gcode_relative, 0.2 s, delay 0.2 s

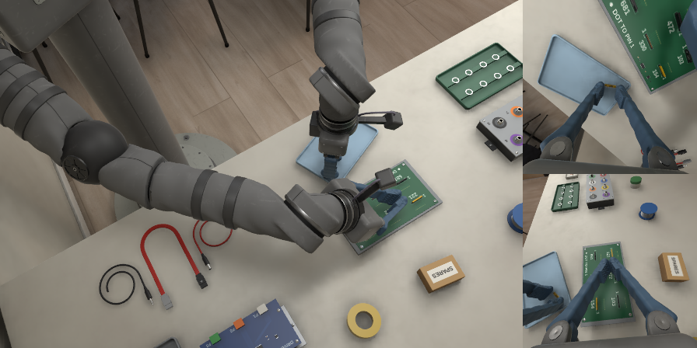R 755 62 59, 31 70 -65, 93 -36 5, 0. L 611 76 23, -1 -1 -100, 42 -91 0, 23. Camera 811 -296 811, -34 31 -89, 78 61 -9

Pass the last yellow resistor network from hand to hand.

T2 G91 G1 X0.2 Y0.0 Z-1.1 A0.0 B0.0 C0.0 S12.0
